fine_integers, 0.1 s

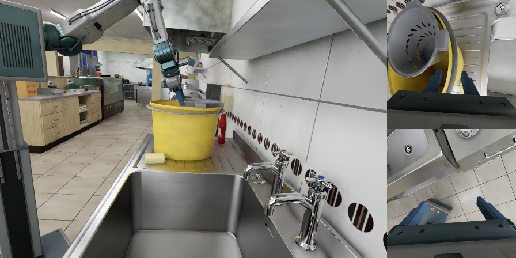R 724 -248 1083, 9 26 -96, 44 -88 -20, 110. L 515 544 1198, -1 52 -85, 64 -65 -40, 42. Camera 1144 -74 1283, -65 72 -24, 73 68 7
72359,-24752,108305,-28241,-6411,-2210,11000,51467,54394,119777,-24552,-9009,-2393,4247

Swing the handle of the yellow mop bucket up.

72406,-24725,108267,-28237,-6410,-2217,11000,50909,55276,117308,-24609,-9059,-2273,4247
